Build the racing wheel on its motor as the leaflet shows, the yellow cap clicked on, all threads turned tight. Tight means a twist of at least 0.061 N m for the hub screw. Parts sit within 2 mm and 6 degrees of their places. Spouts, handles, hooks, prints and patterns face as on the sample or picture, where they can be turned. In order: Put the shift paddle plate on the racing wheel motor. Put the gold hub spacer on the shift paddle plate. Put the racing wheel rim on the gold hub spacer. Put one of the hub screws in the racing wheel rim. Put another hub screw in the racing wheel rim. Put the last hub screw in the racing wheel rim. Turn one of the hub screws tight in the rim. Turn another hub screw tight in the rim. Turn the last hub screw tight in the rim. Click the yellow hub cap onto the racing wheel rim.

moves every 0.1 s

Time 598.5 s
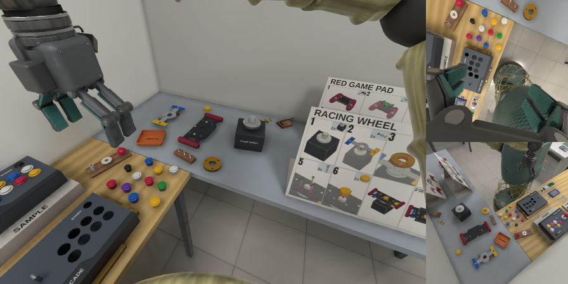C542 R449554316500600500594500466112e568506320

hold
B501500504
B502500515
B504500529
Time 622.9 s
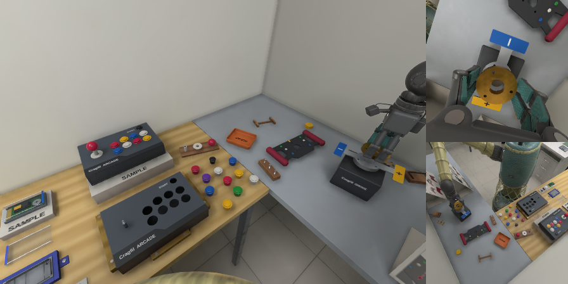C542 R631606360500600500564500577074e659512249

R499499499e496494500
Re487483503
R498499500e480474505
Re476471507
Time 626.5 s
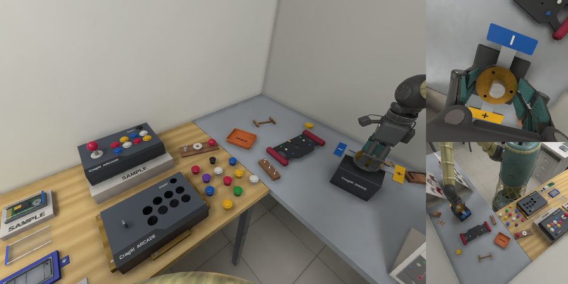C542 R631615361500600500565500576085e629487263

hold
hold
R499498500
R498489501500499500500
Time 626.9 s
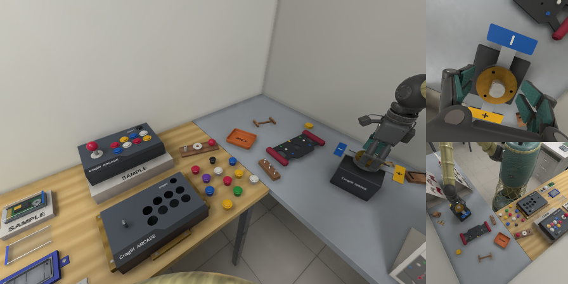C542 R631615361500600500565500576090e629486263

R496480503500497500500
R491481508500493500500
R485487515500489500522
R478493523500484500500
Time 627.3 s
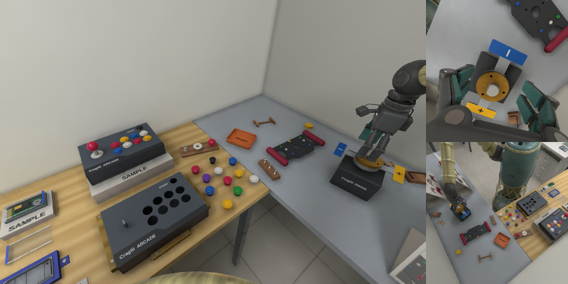C542 R626607366500600500554500584102e628486263

R471497529500479500500
R466499534500475500500
R464502539500472500500
R464509542501471500500
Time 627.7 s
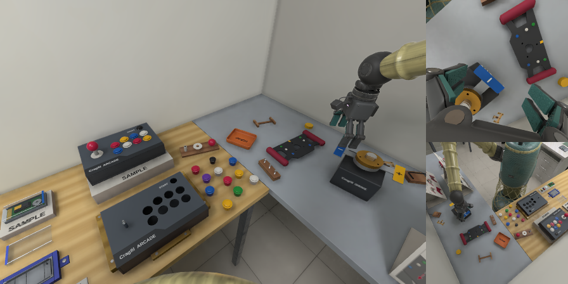C542 R611608381501600499517500599112e626491275

R466517542501472501500
R471526539500472501500
R475533535501472500500
R479538530501475500500
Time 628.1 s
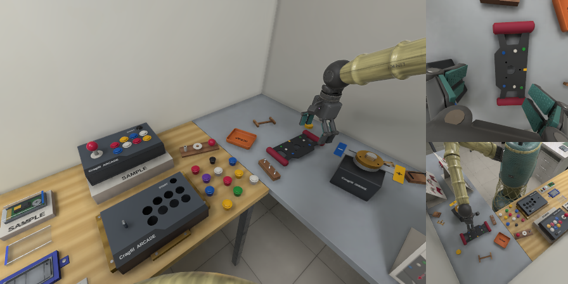C542 R599620398501600499475501597112e624504292

R483538525501478500500
R489534518501482501500
R493530511501486501500e499520516
R496522506501491500500e498512510
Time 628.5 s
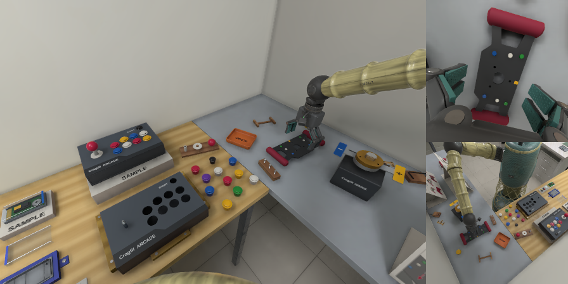C542 R594634405500600499451500587112e623516304

R497513503501495500500
R499506501501497500500
R501503500
hold
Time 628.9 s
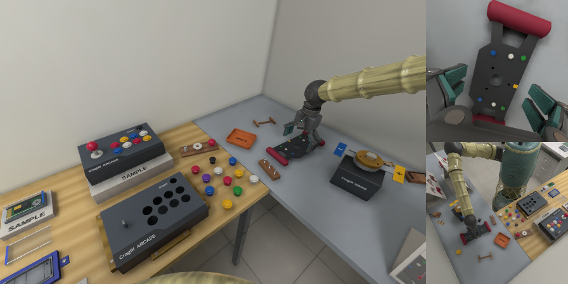C542 R594637406500600500448500585112e623519305

hold
hold
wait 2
R500508499500501500500
R501516499499501500500
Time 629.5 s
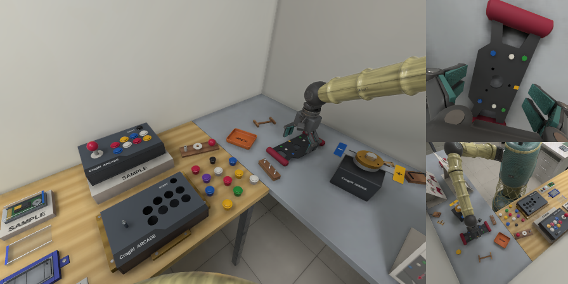C542 R594639405500600500448500586112e623519306

R501518499
R501514500
R500507500
R500503500
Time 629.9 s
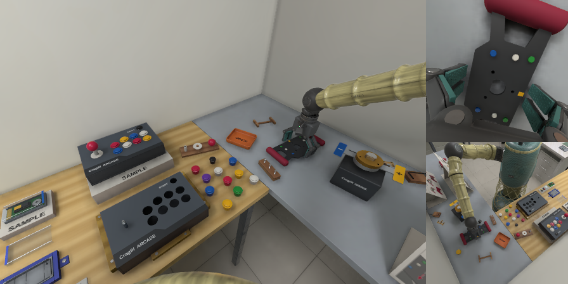C542 R594645405500600499448500586112e623523308

hold
hold
R499500499500500500478
hold
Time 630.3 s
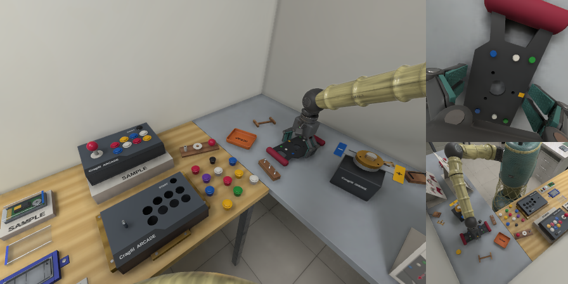C542 R594645405500600499448500586109e623523308

R500500500
hold
hold
hold
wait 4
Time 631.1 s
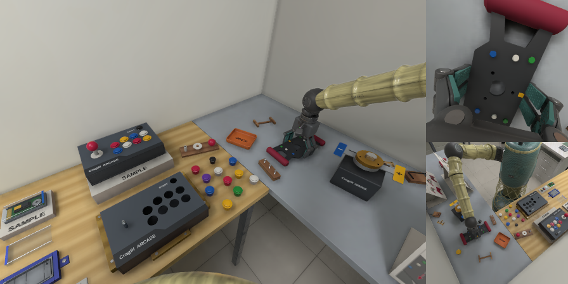C542 R594645405500600499448500586099e623523308

R501486500500502500500
R503472499500505500500
R505461498500508500500
R508458497500512500500
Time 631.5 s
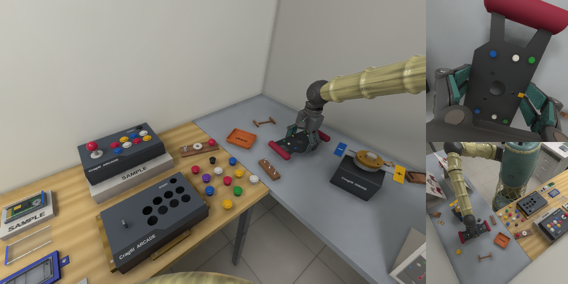C542 R596635405500600500455500589099e624517304

R512460495500517500500
R516464491500521500500
R521466483500524500500e499473477
R525467476499527500500
